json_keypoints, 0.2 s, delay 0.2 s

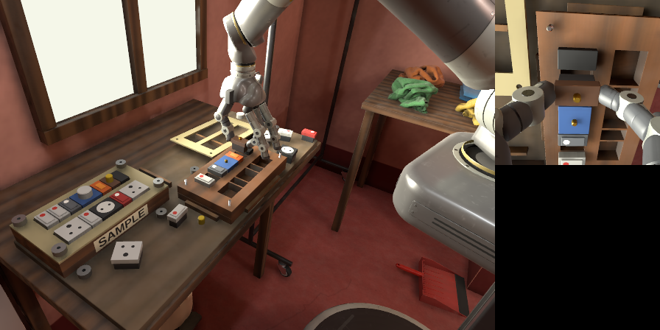R 587 133 115, -3 0 -100, -96 -29 3, 40, tips 0 -33 175, 30 96 176, 0 30 177, -30 95 176. Camera 4 662 566, 59 -57 -57, -66 -75 7
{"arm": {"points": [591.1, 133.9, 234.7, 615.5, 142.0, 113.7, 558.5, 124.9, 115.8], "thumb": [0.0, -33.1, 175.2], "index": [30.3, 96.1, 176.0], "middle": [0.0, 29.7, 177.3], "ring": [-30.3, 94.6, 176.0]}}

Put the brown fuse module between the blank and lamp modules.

{"arm": {"points": [589.8, 135.3, 230.3, 607.3, 141.3, 109.6, 564.2, 128.3, 111.1], "thumb": [0.0, -13.6, 169.3], "index": [30.3, 95.7, 176.2], "middle": [0.0, 2.4, 166.9], "ring": [-30.3, 94.9, 176.0]}}
